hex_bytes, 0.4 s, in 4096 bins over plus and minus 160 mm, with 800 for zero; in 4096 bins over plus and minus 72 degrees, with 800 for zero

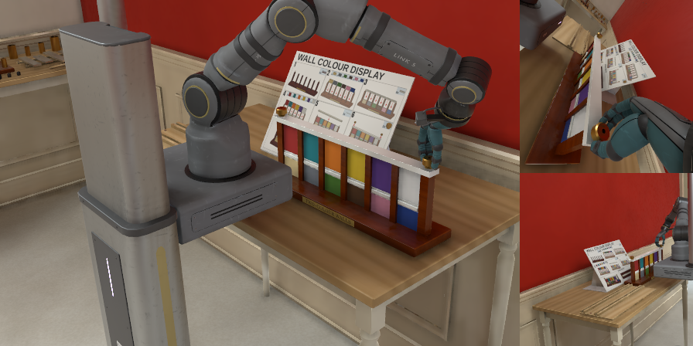R 312 492 1123, 0 100 -1, -12 1 99, 25, tips 12 21 104, 20 59 105, 5 57 105. Base. Camera 1461, -2 41 91, 100 5 0

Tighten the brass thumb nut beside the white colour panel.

8017F87F98027FDCF3F0180B8697E68027CC7FE8017CB7F6800800800
